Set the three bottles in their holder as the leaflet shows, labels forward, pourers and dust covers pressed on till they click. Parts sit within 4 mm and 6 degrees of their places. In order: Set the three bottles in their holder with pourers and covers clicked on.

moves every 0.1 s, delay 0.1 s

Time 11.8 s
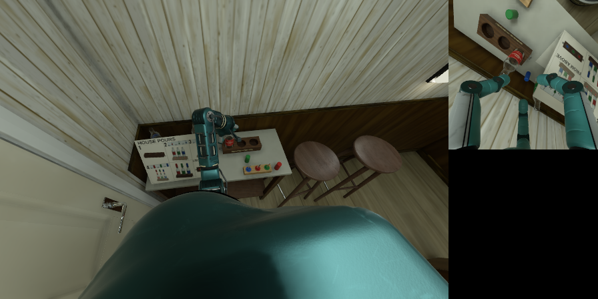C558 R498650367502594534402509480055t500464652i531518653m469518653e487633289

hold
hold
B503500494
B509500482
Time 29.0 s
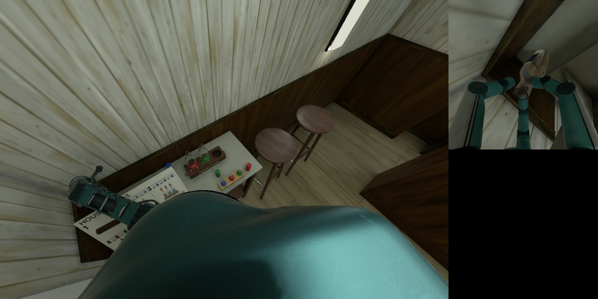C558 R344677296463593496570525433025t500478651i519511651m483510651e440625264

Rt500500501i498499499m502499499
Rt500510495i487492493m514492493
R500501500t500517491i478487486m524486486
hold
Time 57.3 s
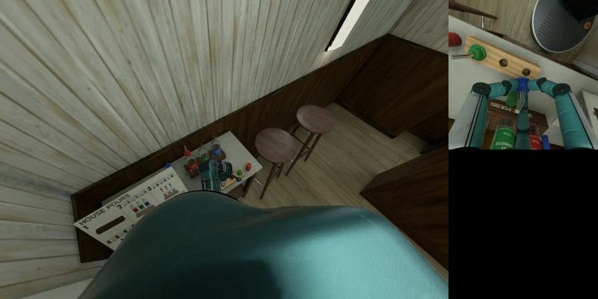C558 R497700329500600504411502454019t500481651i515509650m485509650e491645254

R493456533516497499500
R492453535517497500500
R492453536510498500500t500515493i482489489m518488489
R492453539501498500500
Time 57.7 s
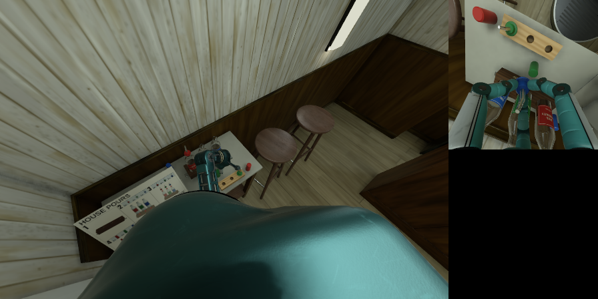C558 R494680344500597526413513453019t500481651i515509650m485509650e489644261

R490455543491498499500
R489459544484498499500i482488489m518488489
R487466544483497499500i482488489m518488489
R487476542487497499500i482488489m518488489
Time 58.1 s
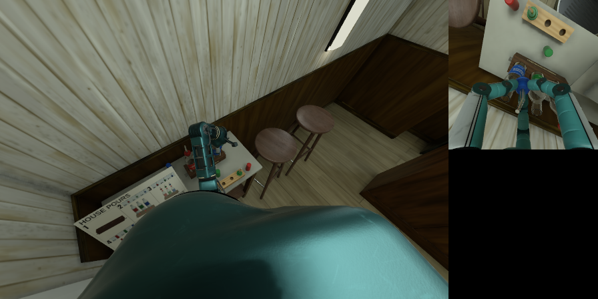C558 R489661362501599511415506448019t500481651i515509650m485509650e484631291

R489488532492498500500i482488489m518488489
R492497520497499500500i482488489m518488489
R496500509i482488489m518488489
Ri482488489m518488489
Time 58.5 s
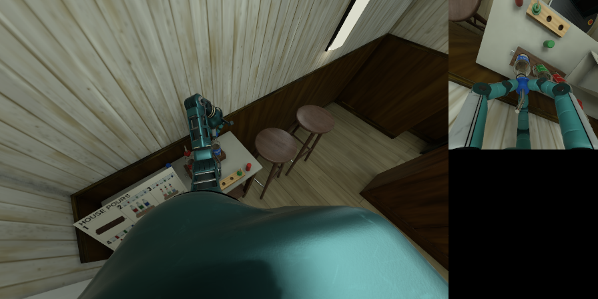C558 R485657374501600500416501446019t500481651i515509650m485509650e481621303

Ri482488489m518488489
Ri482488489m518488489
R500501501i482488489m518488489
R499505501i482488489m518488489
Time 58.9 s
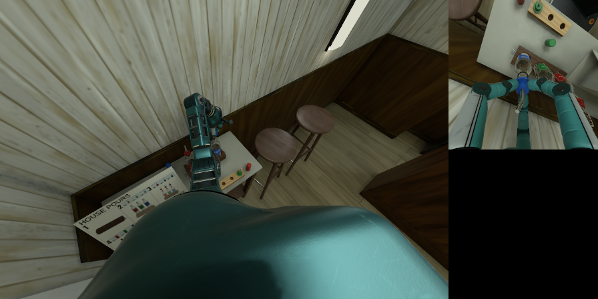C558 R485657374501600501416501446019t500481651i515509650m485509650e481621303

R499510501i483488489m518488489
R499511500t500515492i483488489m517488488
R500510500i483488489m517488488
R500509500i483488489m517488488
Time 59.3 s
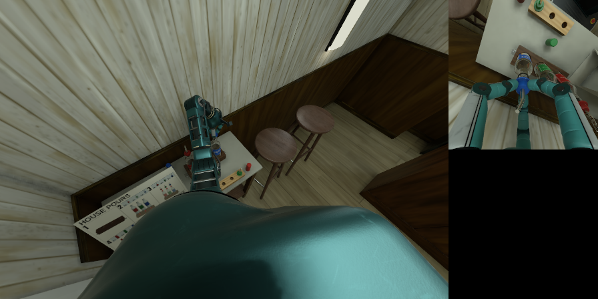C558 R485661375501600501416501446019t500481651i515509650m485509650e481622302

R500508500i483488489m517488489
R500508500i483488489m517488489
R500508500i483488489m517488489
R500507500i483488489m517487489
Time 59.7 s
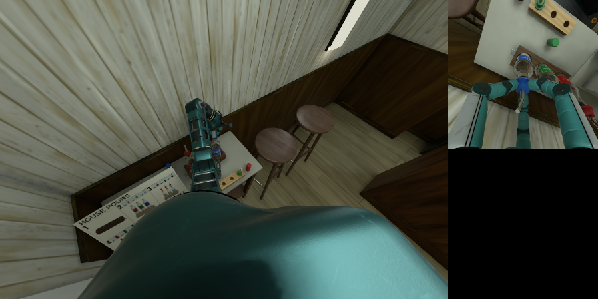C558 R485665375501600501416501446019t500481650i515509650m485509650e481623302

R500507501i483488489m517487489
R500508501i483488489m517487489
R500508500i483488489m517487489
Ri483488489m517487489
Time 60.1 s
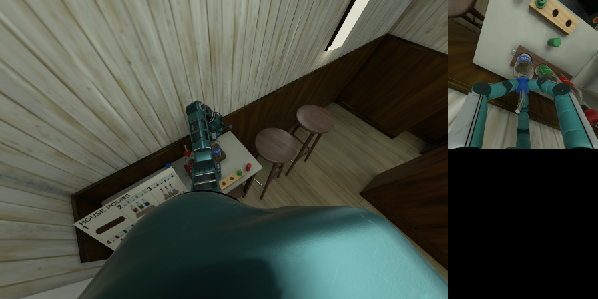C558 R485667375501600501416502446019t500481650i515509650m485509650e481623302

Ri483488489m517487489
Ri483488489m517487489
Ri483488489m517487489
Rt500514493i484488490m516488490
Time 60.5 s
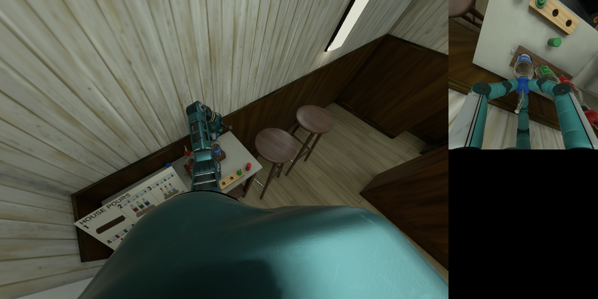C558 R485667376501600501416502446019t500481650i515509650m485508650e481623302

R500503500t500513494i486489492m514488491
R500501500t500510496i489492495m510491494
R500500501t500503498i496497498m504497498
Rt500499500i501500500m499500500
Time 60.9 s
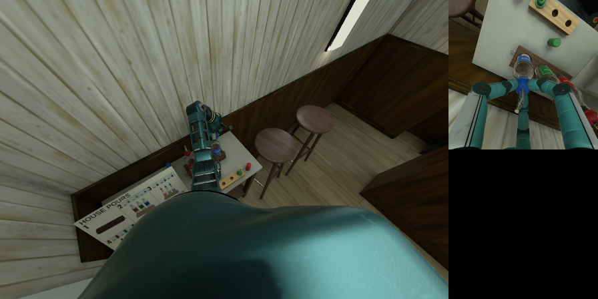C558 R485667375501600501416501446019t500481651i515509650m485509650e482623302

hold
Rt500499500i501501500m499501500
hold
R500498501t500499500i501501500m499501500
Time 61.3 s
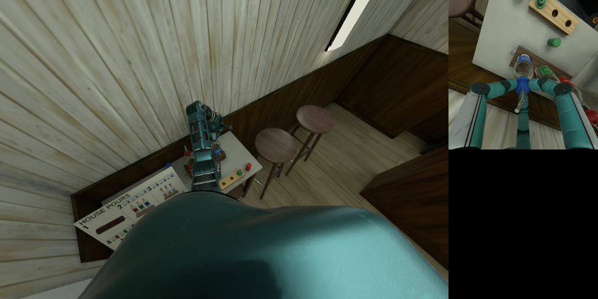C558 R485667375501600501416501446023t500479651i517510650m483510650e482623302

R500488501
R500476500t500498500i501501500m499501500
R500466499t500497500i503502500m496502500
R501462497t500497501i504502501m495503501
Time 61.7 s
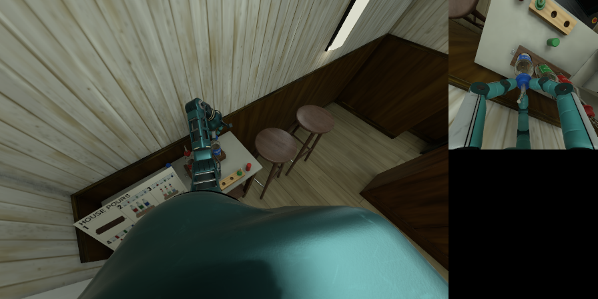C558 R485660375501600501416502446026t500477651i518510651m482510651e481621303

R509468488502502500500t500494501i507504501m493504501
R519479478505505501500i506503501m494503501
R530497469510508501500t500496501i504503501m496502501
R537512464515511501500
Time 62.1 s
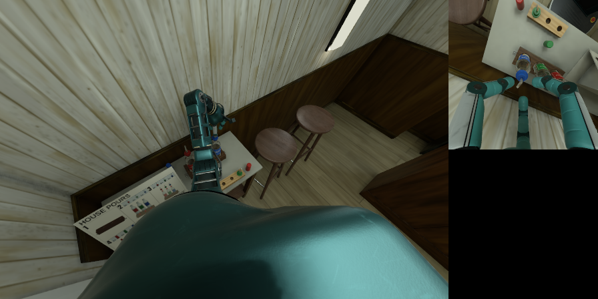C558 R491648368501600507413504450040t500471652i525514652m475514652e485627297

R538529464517512500500
R535540468515512500500t500499500
R531547473507512500500
R528551478497512501500
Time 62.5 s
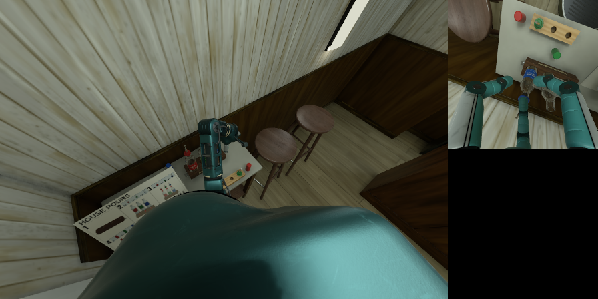C558 R506661355503596529406513468043t500470653i525515652m474515652e491641273

R526554481488512502500
R525554483483511504500
R523550484483510504500
R519544486487508503500
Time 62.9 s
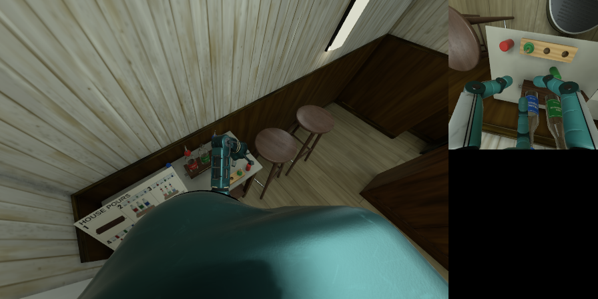C558 R518685345502599511401504483043t500470652i525515652m474515652e495641272

R513532489492505502500
R508520492497503501500
R503510496499502500500
hold
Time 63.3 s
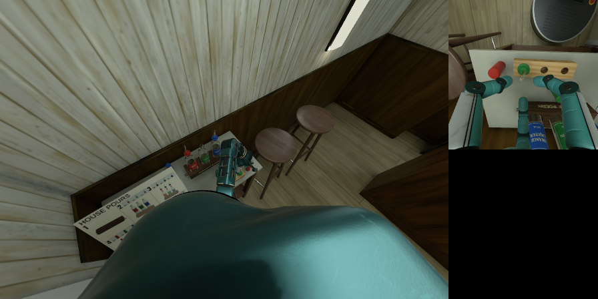C558 R522697341499600500400499490043t500470652i525515652m474515652e496640274

hold
R500500500
R500502500t500502500i499499500m501499500
R500510500t500503499i497498499m504498499
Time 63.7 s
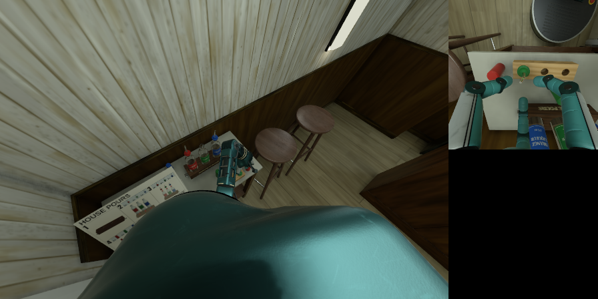C558 R522698341500600500400500491043t500470652i525515652m474515652e496640274

R500520500t500502500i499499500m501499500
R500527500t500502500i498499500m502499500
R500529500t500507498i492495497m508495497
R500525500t500504501i497498501m503498501
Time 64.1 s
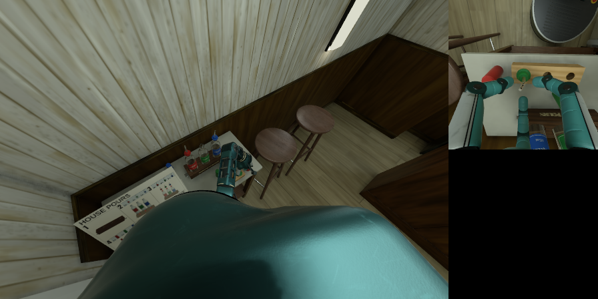C558 R523707341500600500400500491038t500473652i523514652m477513652e497640275

R500518500t500503499i497498499m503498499
R500513500t500507498i491495497m509495497
R500509500t500501500i500500501m500500501
R500505500t500505499i495497499m505497499
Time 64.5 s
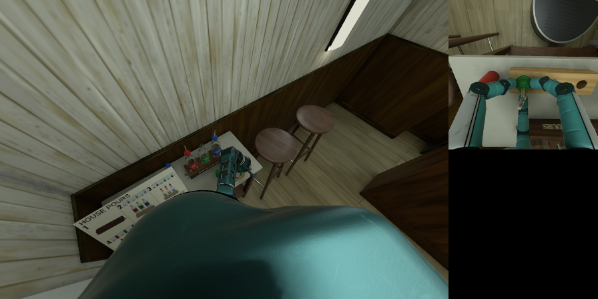C558 R523715341500600500400500491022t500480651i516510650m484509650e497639276

Ri496498498m504498498
Rt500502499i497498498m503498498
Rt500502499i496498498m504498498
Rt500508496i489493494m511494494
Rt500515493i481489489m519489489
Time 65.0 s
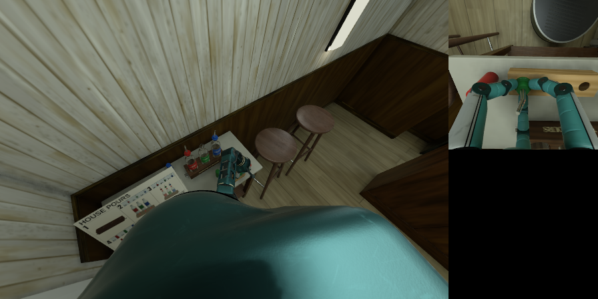C558 R523715341500600500400500491022t500480651i517510651m483510651e497639276

Ri480489488m519489488
R500499500i482490490m518490490
R500493500t500515493i482489490
R500487500m518489489
